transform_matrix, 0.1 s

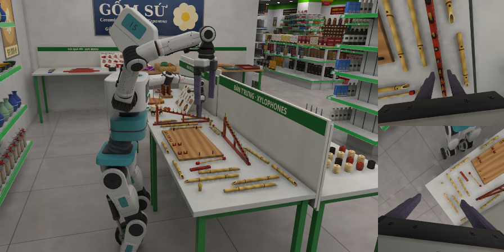R 421 -430 448, 0 0 -100, 50 87 0, 128. L 491 645 60, 0 0 -100, -22 98 0, 40. Base. Camera 292 -1678 739, 5 95 -31, 100 -5 2
right matrix: -0.867 0.498 0.001 0.421 0.498 0.867 0.004 -0.430 0.001 0.004 -1.000 0.448; gripper: 0.128
left matrix: -0.976 -0.218 0.003 0.491 -0.218 0.976 0.005 0.645 -0.004 0.004 -1.000 0.060; gripper: 0.040
base: 0.000 0.000 0.000

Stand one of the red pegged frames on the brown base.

left matrix: -0.976 -0.217 0.006 0.491 -0.217 0.976 0.006 0.645 -0.007 0.004 -1.000 0.036
